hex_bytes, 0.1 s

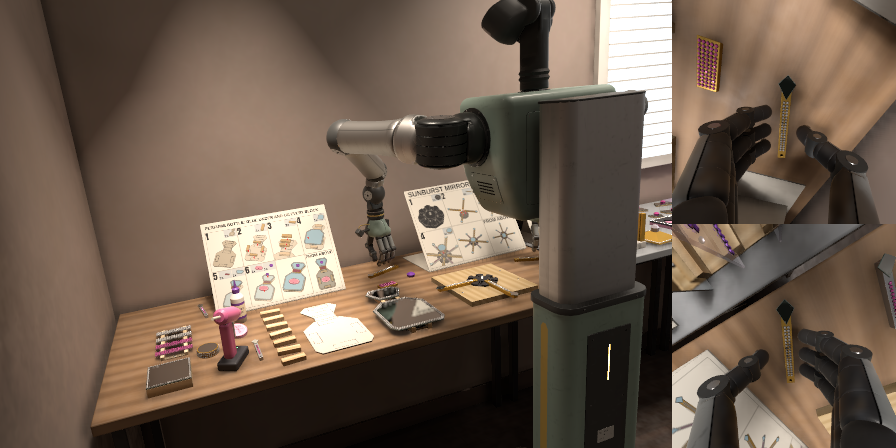R 653 549 1589, 0 100 0, -10 0 -99, 33, tips 0 -27 145, 23 25 147, 0 25 147, -23 25 147. L 98 546 1590, 0 100 0, -60 0 80, 28, tips 0 24 145, 23 -23 147, 0 -22 146, -23 -22 147. Base. Camera 605, -2 25 97, 99 10 0

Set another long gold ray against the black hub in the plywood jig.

800800800800800800BBC8008008008008008008008008008008008007E0809830800800800C6A800800800800800800800800800800800800800800800
